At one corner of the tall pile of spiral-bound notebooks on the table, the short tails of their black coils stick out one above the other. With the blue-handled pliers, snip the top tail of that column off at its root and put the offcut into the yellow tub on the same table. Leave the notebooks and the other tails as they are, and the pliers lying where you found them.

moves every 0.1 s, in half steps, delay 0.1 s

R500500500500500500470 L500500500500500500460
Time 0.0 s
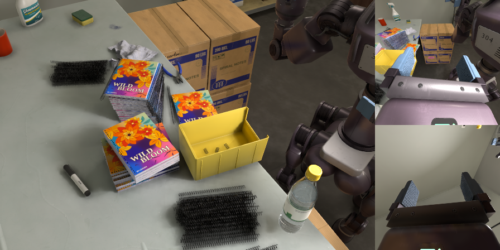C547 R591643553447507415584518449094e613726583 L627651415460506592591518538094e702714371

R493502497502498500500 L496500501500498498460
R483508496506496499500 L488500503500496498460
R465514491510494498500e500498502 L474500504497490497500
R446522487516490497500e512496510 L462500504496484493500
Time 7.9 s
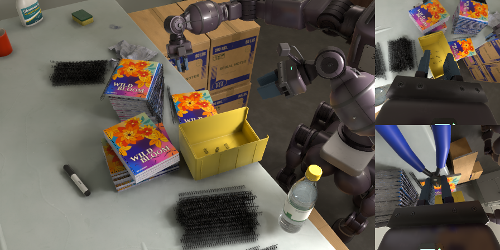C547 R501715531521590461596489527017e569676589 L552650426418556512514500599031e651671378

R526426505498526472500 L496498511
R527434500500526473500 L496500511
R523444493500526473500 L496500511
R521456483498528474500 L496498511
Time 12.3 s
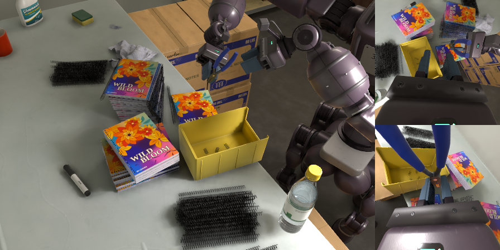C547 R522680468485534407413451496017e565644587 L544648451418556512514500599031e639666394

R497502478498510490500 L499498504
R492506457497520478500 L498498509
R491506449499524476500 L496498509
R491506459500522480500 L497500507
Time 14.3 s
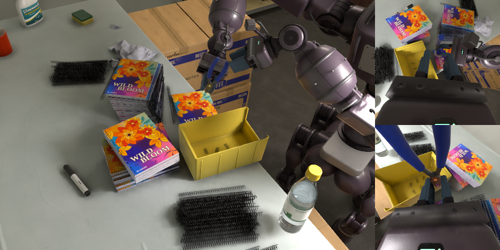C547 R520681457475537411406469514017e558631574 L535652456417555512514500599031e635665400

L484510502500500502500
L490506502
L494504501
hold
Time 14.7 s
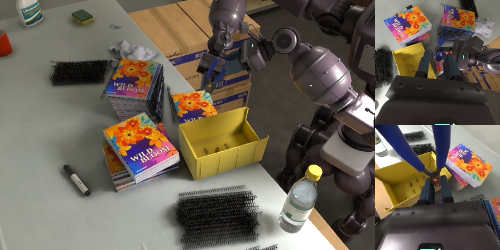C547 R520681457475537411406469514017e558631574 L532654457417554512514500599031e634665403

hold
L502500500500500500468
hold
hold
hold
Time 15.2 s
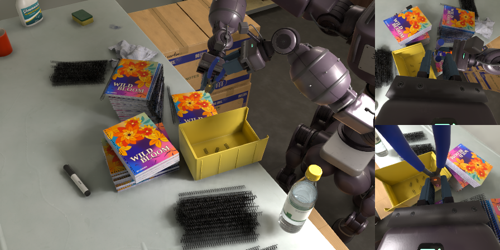C547 R520681457475537411406469514017e558631574 L532654457417554512514500599020e634665403

hold
hold
hold
hold
hold
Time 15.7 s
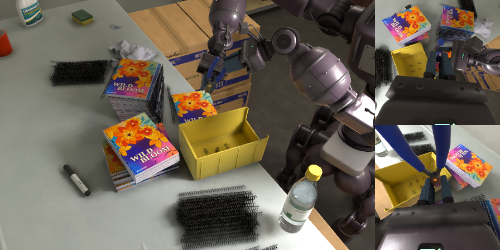C547 R520681457475537411406469514017e558631574 L532654457417554513515498599011e634666403

hold
R500500500500500500540
R500500500500500500540
R500500500500500500540
R500500500500500500540
R500500500500500500540
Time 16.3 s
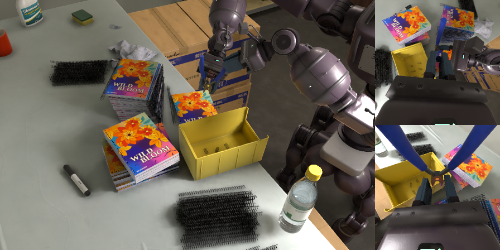C547 R520681457475537411406469514037e558631574 L532654456417554512514499599011e634666403

R500500500500500500540
R500500500500500500536
hold
hold
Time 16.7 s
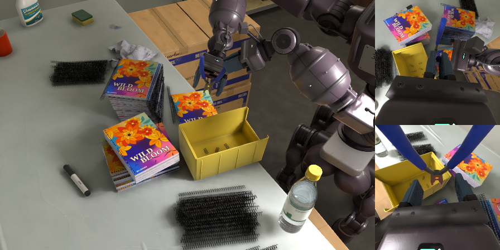C547 R520681457475537411406469514077e558631574 L532654456417555512514500599011e634665403

hold
hold
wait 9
Re499508504
hold
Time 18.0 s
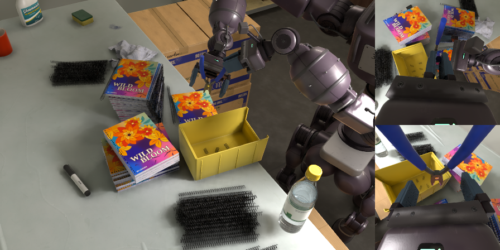C547 R520681457474537411406469514093e558631574 L532654456417555512514500599011e634665403

hold
Re500506502
hold
Re499510504
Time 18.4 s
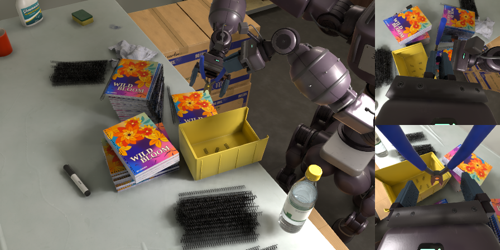C547 R520681457475537411406469514093e558632574 L532654457417555512514500599011e634665403

hold
hold
Re500506502
hold
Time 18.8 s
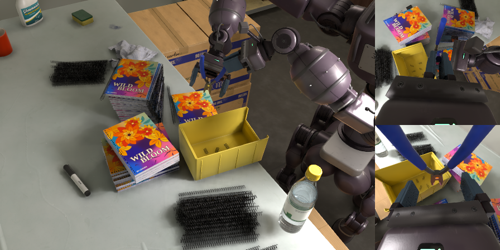C547 R520681457475537411406469514093e558634575 L532654457417555512514500599011e634665403

Re498510502
hold
Re501514506
Re502514508
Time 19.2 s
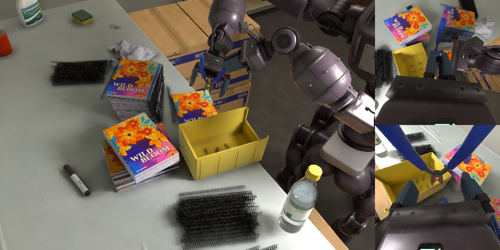C547 R520681457475537411406469514093e558635576 L532654457417554512514500599011e634665403

Re499520506
R500494500502500500500
R503488503504502501500
R503484503510504500500e505472497
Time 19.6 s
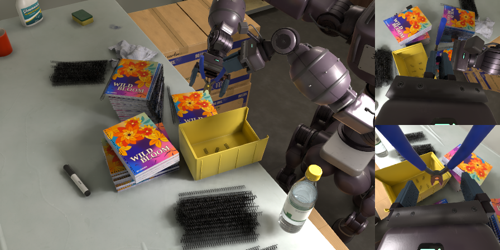C547 R520681457475538411406469514093e558637576 L532654457417554512514500599011e634665403

R500478502516506498500e507468496
R503468503520506498500
R508462507524508497500
R506462507524508497500
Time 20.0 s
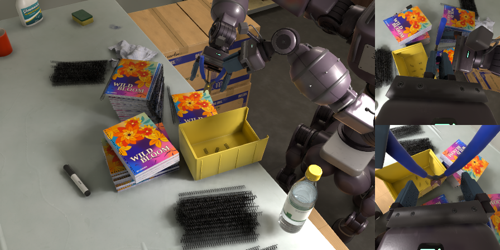C547 R521675458471548417406468514093e559632576 L532654456417555512514500599011e634665403

R503466505522506497500
R503474503516504498500
R503482503510504500500 L500498500
R500490502506502501500
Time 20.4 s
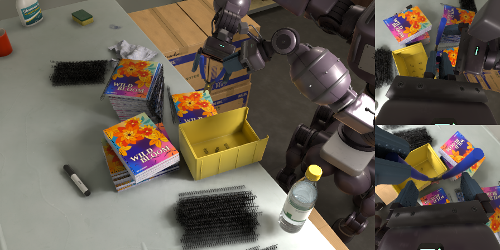C547 R522669459469560426406468513093e559631576 L532654456417555512514500599011e634665403

hold
hold
hold
R499498496
R500498490
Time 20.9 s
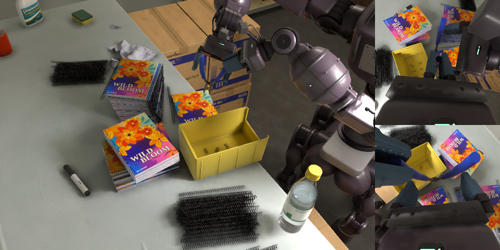C547 R522668459468561427406467513093e559631576 L532654456417555512514500599011e634665403

R500500484
R504502481
R506504482
R511504483
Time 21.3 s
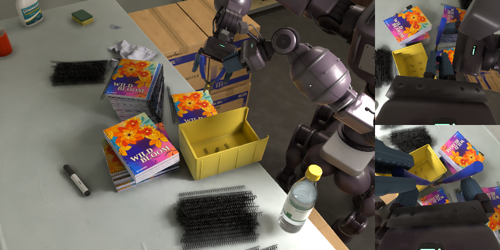C547 R522668456468561427406467513093e559626572 L532654456417555512514500599011e634665403

R512504489
R511502493500500500500
R507502496
hold
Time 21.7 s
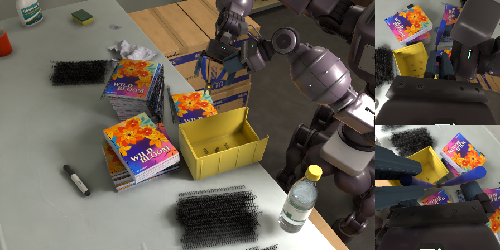C547 R523669454468561427407467514094e559623570 L532654456417555511513500599011e634665403

hold
R504502499502498500460
R502502500502498500460
R502502500500498500460
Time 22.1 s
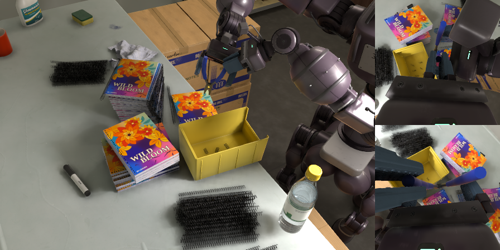C547 R524669454468561428406468514094e559623570 L532654456417555511513500599011e634665403

hold
R504502499500500500460
R504502499502500500460
R504504499502498500460
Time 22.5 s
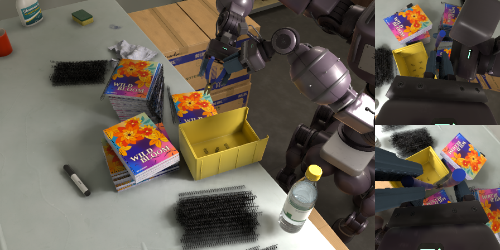C547 R524669454468561427406468514054e559623570 L532655456418556512514500599011e634665403

R502504500500498500490
R500504500500500500490
R500504500502500500490
R502502500502500500490
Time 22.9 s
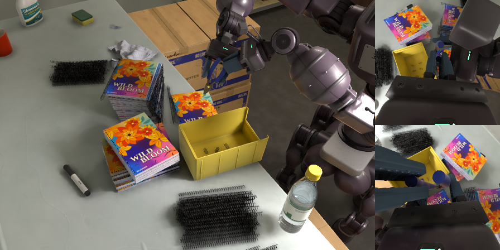C547 R524669454468560427406467514047e559623570 L532654456417555511514500599011e634665403

hold
hold
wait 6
L500498502500502502521
hold
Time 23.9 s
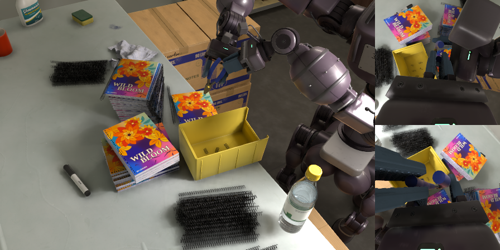C547 R524669454468561427406467514047e559623570 L532654456417555511514500599011e634665403

hold
hold
hold
L501496512
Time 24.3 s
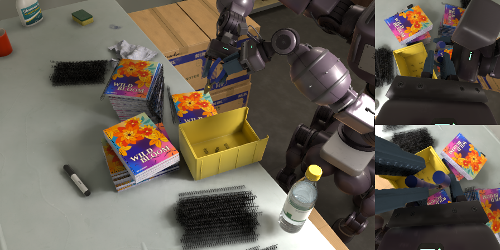C547 R524669454469561427406468513047e559623570 L532654455417555511513500599025e634665402

hold
hold
hold
hold
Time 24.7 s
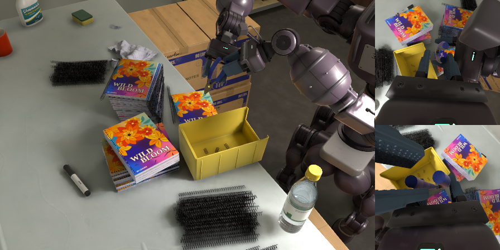C547 R524669454470560426406468513047e559625571 L532654455417555511513500599031e634665402

L505494511
L511490512
R491504496 L523484509
R477506499 L535476509
R459510507 L545468508
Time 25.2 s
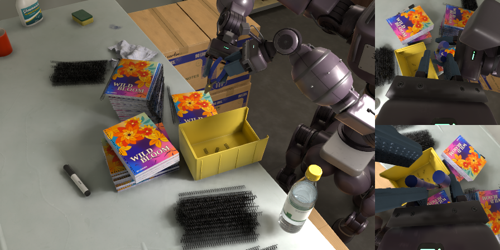C547 R524668454469559426407466513047e559625571 L534653454417555510512500599031e635665401

R442512515505504493500 L549464510
R434514525502502489500 L540474497
R430520536497500486500 L525486494e506506489
R428526547495500485500 L512492497
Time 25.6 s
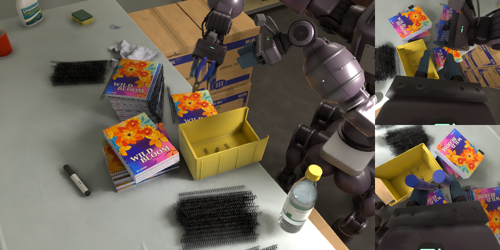C547 R513671458471562427405472513047e558622569 L542647455417554512514500599032e637664397

R431528550494502483500 L504496501
R436528551496502480500
R438530553498500480500e497496486 L502500500
R438532553496500480500e492494481
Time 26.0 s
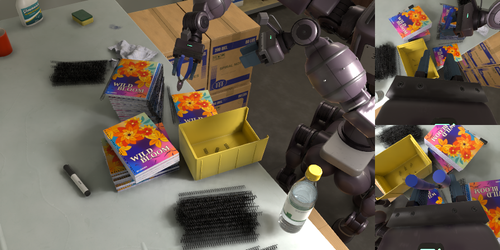C547 R499677468479563425402485515047e558624570 L544646455417554512514500599032e637665397

R451526539497500484500e492496481
R470512523496500491500e495496485
R485504514499500494500e497494486
R486506511499500496500e496502491
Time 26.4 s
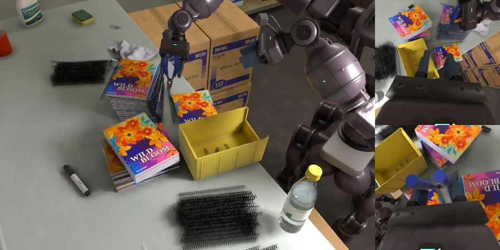C547 R490681475485563424401495515047e557623566 L543646455417554512514500599032e636666396

R487510513499500494500e495512497
R485512514499500494500e496522499
R483510514499500494500e496518499
R483508516499500494500e498514500
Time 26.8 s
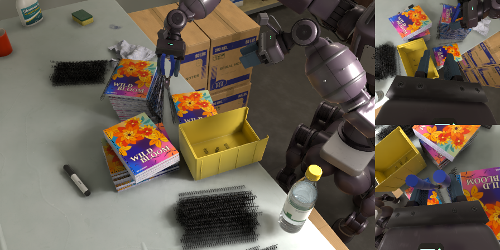C547 R486683478488563424401499515047e555626565 L543647455417555512514500599032e637666396

R485504518501502496500e498510498
Re500508498
R494504501500500498500
hold
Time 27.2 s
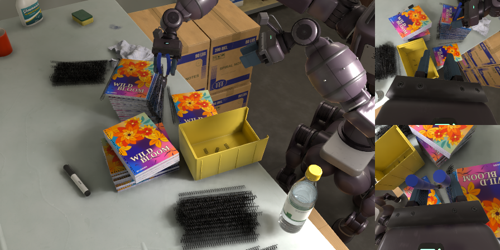C547 R484684480489564424401501515047e555627565 L543647455417555512514500599032e637665397

hold
hold
hold
hold
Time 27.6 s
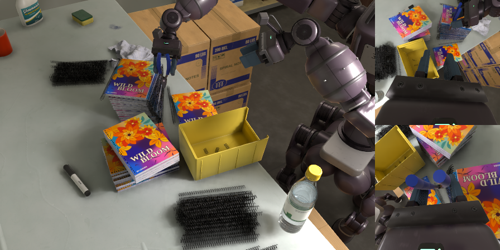C547 R484684480489564424401501515047e555627564 L543647455417554512514500599032e637665397

L500500500
hold
hold
hold
hold
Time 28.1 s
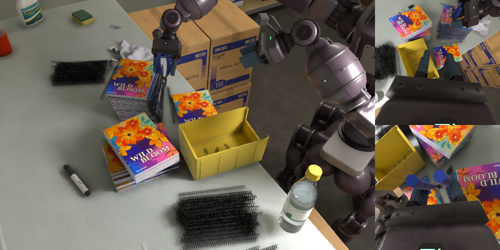C547 R484684480489564424401501515047e555627565 L543647455417554512514500599032e637665397

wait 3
R500498500
R498496502
R497492507
R496488509
R496486509500502500500
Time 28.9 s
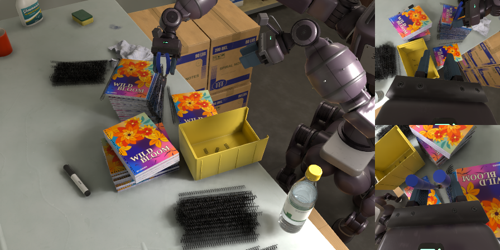C547 R484683481489564424401501515047e555627565 L543647455417554512514500599032e637665397

R494484511
R493482514
R491478516
R494478518500502500500
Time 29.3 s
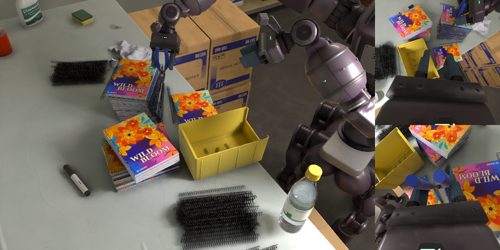C547 R482680483488564424401501516047e556627566 L543647455417554512514500599032e637665396

R493478522
R491476525500504500500
R491476525
R491478525500504500500
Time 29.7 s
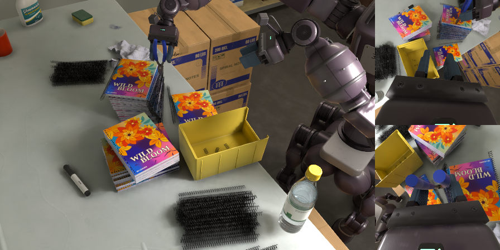C547 R480674489487564424402501518047e558626570 L543647455417554512514500599032e637665396

R490480527
R490480529500504500500
R492482528
R492484528500504500500e504506520
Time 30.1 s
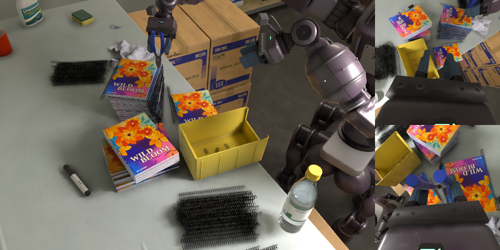C547 R479671493485564424402501520047e559626572 L543647455417554512514500599032e637665397

R492486528500504500500e505512521
R492490526500504500500e505514521
R492492526500504500500e506516519
R493494526500504502500e502520518
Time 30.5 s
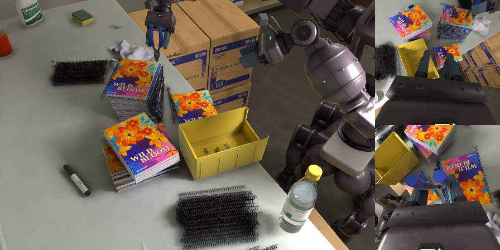C547 R477668500483564425403501523047e560629576 L543646455417554512514500599032e637665397

R493500522500504500500e503522516
R493502516e503522514 L498502498
R495504515500504500500e501522512
R494504511e501528512
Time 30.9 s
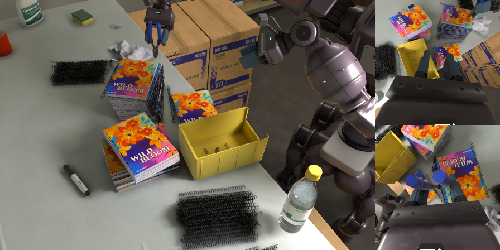C547 R476669503481564425403501525047e561632578 L543647455417554512514500599032e637665396

R495508507e498530509
R495514503500502500500e495532505
R495514497e493536504
R497516495e495540503
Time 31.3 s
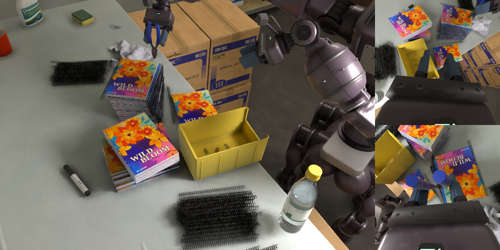C547 R475671504480564426404501527047e560638580 L543647455417554512514500599032e637665397

R497516486e491536498
R498520482e489536496
R499518476500498500500e490538490 Le498502500
R498518474e487538487
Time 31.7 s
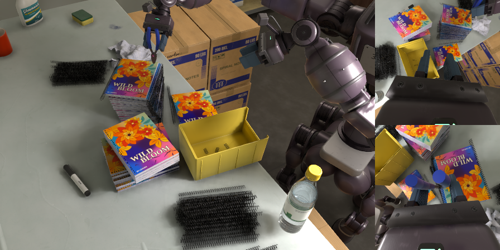C547 R474675501480564426404501526047e558648579 L543647455417555512514500599032e637666396

R499516469498496500500e486536483
R502516465e486534483
R501514459500496500500e487530480
R501518457502496500500e487528478
